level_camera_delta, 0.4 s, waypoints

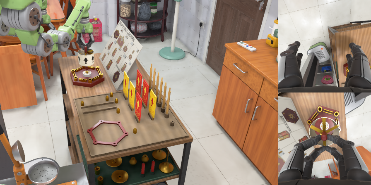R -278 819 1690, 0 100 0, -100 0 -9, 9, tips 19 -13 146, 18 12 146, -18 7 146, -18 -3 147. L -570 859 1900, 0 100 -1, 99 0 12, 126, tips 18 74 147, 18 -74 147, -18 -74 147, -18 74 147. Base. Camera 1028, 2 56 83, 100 -4 0

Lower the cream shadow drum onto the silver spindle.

R499515501500500500491t500510496i500486494m500485493r500515492 L500500500500500500500 B500500500
